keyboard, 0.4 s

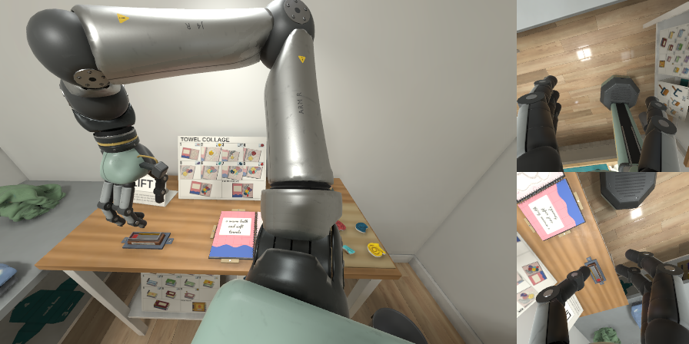R -249 278 289, 0 100 0, -32 0 -95, 37, tips 0 -28 145, 23 41 147, 0 27 146, -23 52 147. L -561 304 -190, 0 100 0, 33 0 95, 126, tips 0 76 145, 23 -74 147, 0 -74 147, -23 -74 147. Base. Head -71 33. Camera 568, 0 55 84, 100 0 0

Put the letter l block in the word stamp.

R> d78 f16 w79
